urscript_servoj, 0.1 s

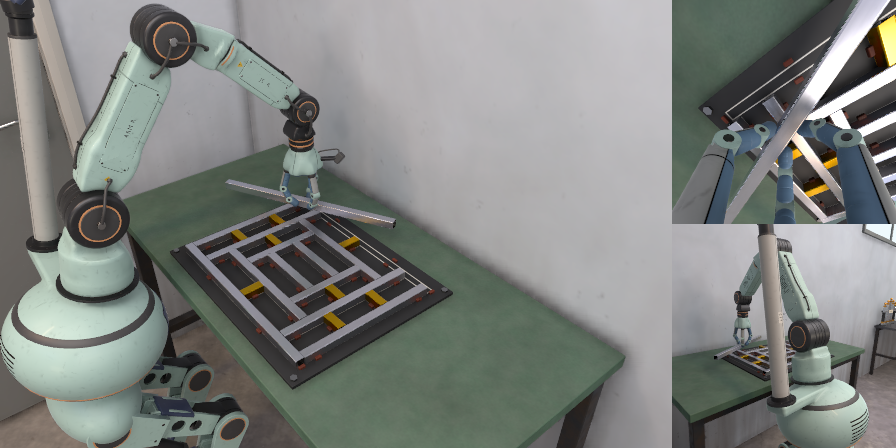R joints 4 17 105 2 46 148, 448 -33 67, 0 1 -100, -90 -44 0, 28, tips 0 -18 148, 20 13 146, -20 13 147. Torso joints 180. Base. Camera -231 -1108 844, 48 67 -56, 80 -60 -3
servoj([0.0743, 0.3041, 1.8409, 0.0273, 0.8070, 2.5908])
rq_move(205)
set_thumb([0.000, -0.018, 0.148])
set_index([0.020, 0.013, 0.146])
set_middle([-0.020, 0.013, 0.147])
set_torso([0.180])
set_base([0.000, 0.000, 0.0000])

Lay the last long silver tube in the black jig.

servoj([0.1739, 0.3521, 1.7592, 0.0468, 0.8437, 2.6244])
rq_move(232)
set_thumb([0.000, -0.005, 0.142])
set_index([0.018, 0.005, 0.144])
set_middle([-0.017, 0.006, 0.144])
set_base([0.000, 0.000, -0.0002])
